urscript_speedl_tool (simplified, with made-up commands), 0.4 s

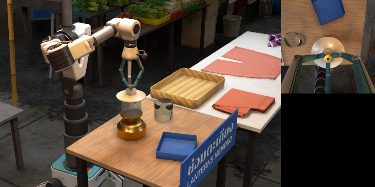R -49 824 1885, 0 100 0, -91 0 -43, 23, tips 0 -18 199, 15 9 199, -16 9 199. Base. Camera 1092, 0 42 91, 100 0 0

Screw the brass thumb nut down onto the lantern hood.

speedl(in_tool([0.001, 0.002, 0.012, 0.00, 0.00, 0.00]), a=5)
rq_move(244)
set_thumb([0.000, 0.000, 0.000])
set_index([0.000, 0.000, 0.000])
set_middle([0.000, 0.000, 0.000])
set_base([0.000, 0.000, 0.000])
